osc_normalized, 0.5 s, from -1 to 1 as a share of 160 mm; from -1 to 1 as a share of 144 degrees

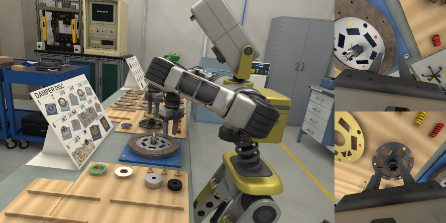R 340 -365 69, 0 0 -100, -57 82 0, 50. L 255 -151 53, 0 0 -100, -76 -65 0, 43. Base. Camera 326 813 457, -5 -95 -30, -100 3 8

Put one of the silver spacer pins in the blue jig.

[0.000, 0.000, 0.000, 0.000, 0.000, 0.000, 0.09, 0.345, 0.520, 0.289, 0.001, 0.001, -0.014, 0.53, 0.000, 0.000, 0.000]
